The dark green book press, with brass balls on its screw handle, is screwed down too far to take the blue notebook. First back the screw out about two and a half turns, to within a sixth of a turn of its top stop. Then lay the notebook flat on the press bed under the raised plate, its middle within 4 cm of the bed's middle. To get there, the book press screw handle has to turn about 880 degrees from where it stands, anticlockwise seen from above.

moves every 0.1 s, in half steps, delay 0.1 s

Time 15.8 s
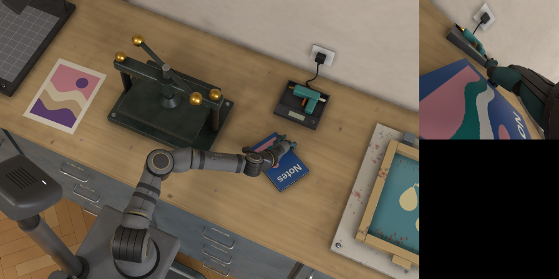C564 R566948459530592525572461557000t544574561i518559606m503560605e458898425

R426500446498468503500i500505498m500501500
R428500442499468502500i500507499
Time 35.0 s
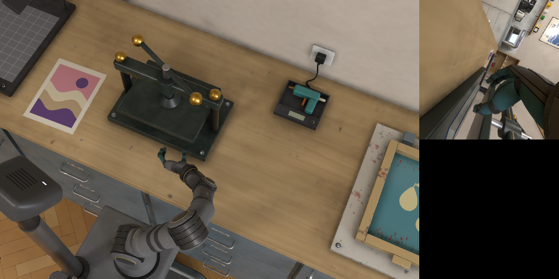C564 R471927448499542591400494502053t512507605i518572606m503572605e481848356

R511472483
hold
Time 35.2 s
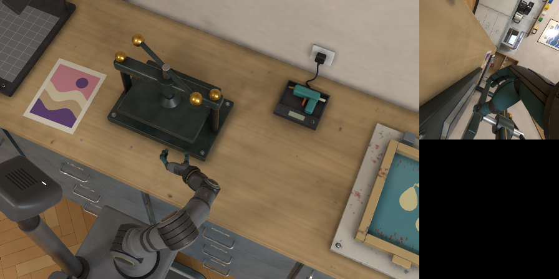C564 R472925446498543590400494501053t512507605i518572606m503572605e478846356

hold
hold
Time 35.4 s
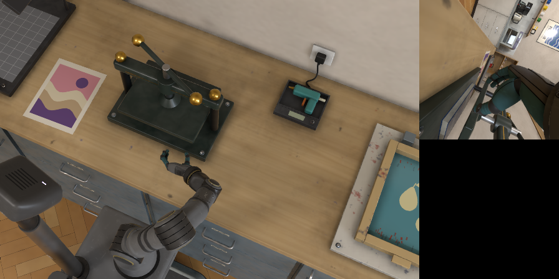C564 R473924445498543590400493500053t512507605i518572606m503572605e478846356

hold
hold
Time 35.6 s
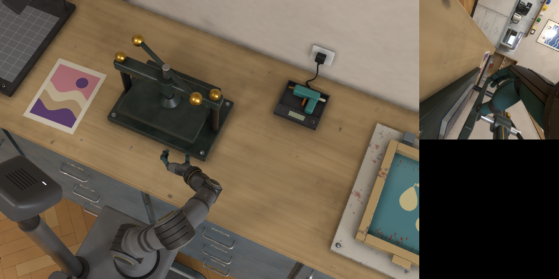C564 R473924445497543590400493500053t512507605i518572606m503572605e478846356

hold
hold
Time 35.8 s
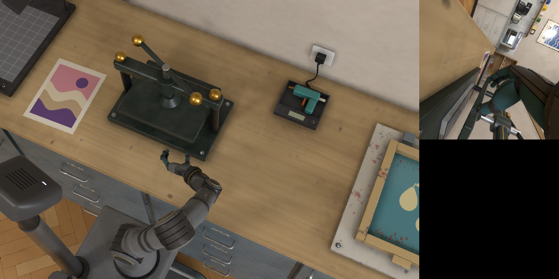C564 R473924445497543590400493500053t512507605i518572606m503572605e478846356

hold
hold
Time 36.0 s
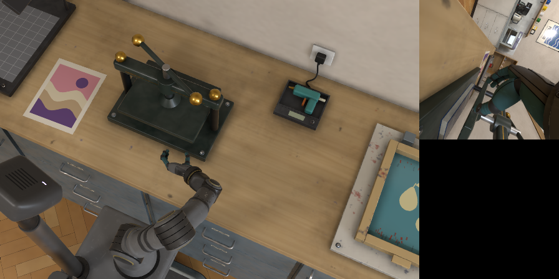C564 R473924445497543590400493500053t512507605i518572606m503572605e478846356

hold
hold
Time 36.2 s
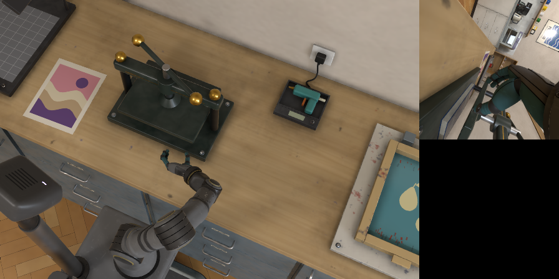C564 R473924445497543590400493500053t512507605i518572606m503572605e478846356

done
